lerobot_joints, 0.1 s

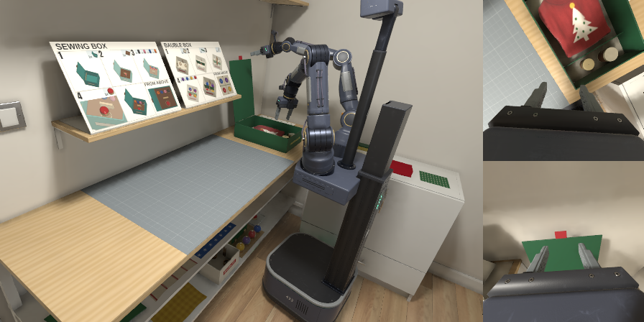R joints -8 29 12 60 -42 29 18, 730 -165 517, 93 13 -34, 14 -99 0, 59. L joints -54 33 -14 100 -15 51 21, 405 -55 217, 20 -7 -98, -47 -88 -3, 65. Torso joints 556. Base. Camera -371 1301 684, 54 -71 -45, -76 -64 9
{"right_j1.pos": -8.2, "right_j2.pos": 29.2, "right_j3.pos": 11.6, "right_j4.pos": 59.5, "right_j5.pos": -42.0, "right_j6.pos": 28.9, "right_j7.pos": 18.2, "right_grip.pos": 54, "left_j1.pos": -54.2, "left_j2.pos": 32.9, "left_j3.pos": -14.4, "left_j4.pos": 99.8, "left_j5.pos": -14.9, "left_j6.pos": 51.0, "left_j7.pos": 21.3, "left_grip.pos": 59, "t1.pos": 555.5, "forward.pos": 0.0, "left.pos": 0.0, "turn_left.pos": 0.0}

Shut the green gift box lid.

{"right_j1.pos": -8.2, "right_j2.pos": 29.2, "right_j3.pos": 11.5, "right_j4.pos": 59.5, "right_j5.pos": -42.1, "right_j6.pos": 28.9, "right_j7.pos": 18.3, "right_grip.pos": 54, "left_j1.pos": -52.6, "left_j2.pos": 30.7, "left_j3.pos": -13.7, "left_j4.pos": 101.3, "left_j5.pos": -15.7, "left_j6.pos": 51.2, "left_j7.pos": 16.9, "left_grip.pos": 59, "t1.pos": 555.5, "forward.pos": 0.0, "left.pos": 0.0, "turn_left.pos": 0.0}
